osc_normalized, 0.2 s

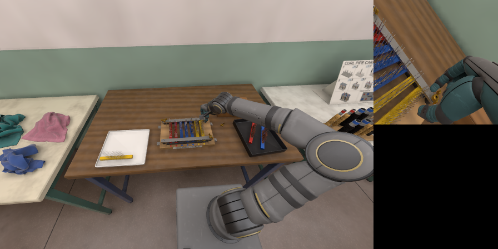R 480 30 127, 0 0 -100, 97 23 0, 15, tips 13 20 105, 13 59 106, 5 36 62. Base. Head -4 50. Camera 16 153 636, 64 -5 -76, -7 -100 0

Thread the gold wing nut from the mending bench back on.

[0.096, -0.277, -0.003, -0.010, 0.001, 0.095, 0.62, 0.000, 0.000, 0.000, 0.000, 0.000, 0.000, 0.000, 0.000, 0.000, 0.000, 0.000, 0.000, 0.000, 0.000]
